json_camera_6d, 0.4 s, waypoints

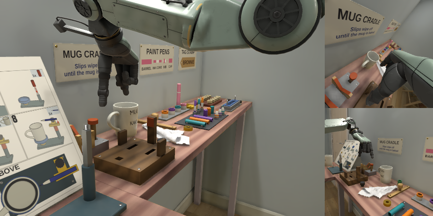R -129 -37 671, -6 95 30, 31 -26 91, 77, tips 20 -9 148, 19 121 150, 8 52 90, -13 48 80. Base. Camera 299, 3 -97 -23
{"arm": {"position": [-0.129, -0.037, 0.671], "rotation": [-0.949, -0.147, 0.280, 0.311, -0.264, 0.913], "gripper": 0.077, "thumb": [0.020, -0.009, 0.148], "index": [0.019, 0.121, 0.150], "middle": [0.008, 0.052, 0.090], "ring": [-0.013, 0.048, 0.080]}, "base": [0.000, 0.000, 0.000]}

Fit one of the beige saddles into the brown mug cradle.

{"arm": {"position": [-0.148, -0.024, 0.669], "rotation": [-0.990, -0.028, -0.141, -0.126, -0.299, 0.946], "gripper": 0.077, "thumb": [0.020, -0.009, 0.148], "index": [0.019, 0.121, 0.150], "middle": [0.008, 0.053, 0.090], "ring": [-0.013, 0.049, 0.080]}, "base": [0.000, 0.000, 0.000]}
